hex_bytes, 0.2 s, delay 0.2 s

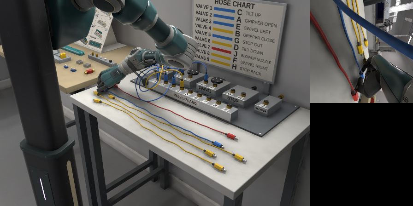R -241 599 1281, -50 72 48, -69 0 -72, 10, tips 17 29 106, 18 64 107, 6 43 74, -10 40 66, -22 39 59. Base. Camera 600, -1 46 89, 100 2 0

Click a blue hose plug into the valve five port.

800800800800800800F9A80080080080E7F480B800800800800800800800800800800800800
